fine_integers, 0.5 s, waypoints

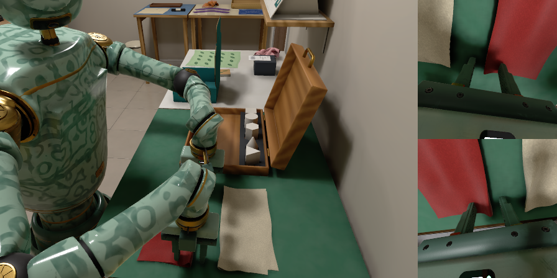R 486 -277 795, -6 -1 -100, 100 0 -6, 44. L 486 -62 798, -7 -1 -100, -100 0 7, 44. Base. Camera 571 -647 1360, -9 82 -56, 100 10 -1
48594,-27678,79495,-21901,-21994,857,4444,48570,-6246,79796,21808,-21828,-615,4440,0,0,0

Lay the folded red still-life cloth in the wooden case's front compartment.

48599,-27716,79055,-21899,-21996,856,4444,48528,-6244,79349,21810,-21833,-618,4440,-14,-2,2
